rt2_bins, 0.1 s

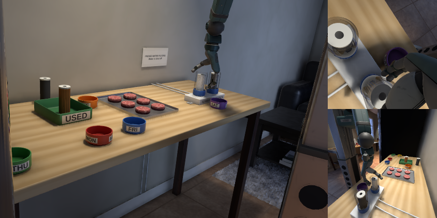R 411 -439 113, 60 -1 -80, -80 2 -60, 87, tips 15 -4 124, 21 99 125, 4 97 125. Camera -28 836 361, 41 -86 -30, -88 -46 11

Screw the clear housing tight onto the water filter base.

0 127 128 128 128 128 171 29 128 128 128 128 128 128 128 128 128
